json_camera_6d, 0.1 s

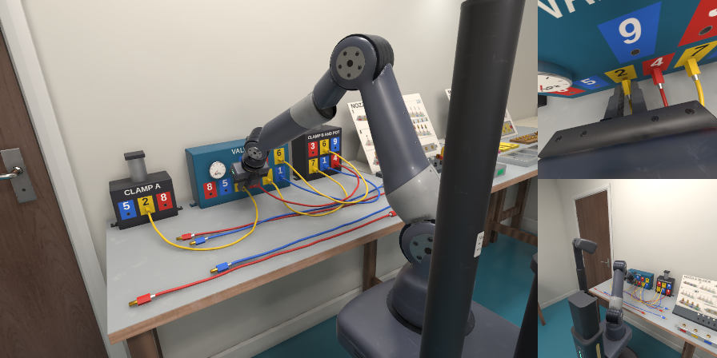R -84 24 997, -26 54 80, 88 -21 43, 14. Base. Camera 398, -7 -94 -33
{"arm": {"position": [-0.084, 0.024, 0.997], "rotation": [-0.399, -0.817, 0.416, 0.878, -0.210, 0.431], "gripper": 0.014}, "base": [0.000, 0.000, 0.000]}

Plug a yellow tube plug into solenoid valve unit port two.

{"arm": {"position": [-0.091, 0.019, 1.008], "rotation": [-0.396, -0.822, 0.409, 0.878, -0.208, 0.431], "gripper": 0.000}, "base": [0.000, 0.000, 0.000]}
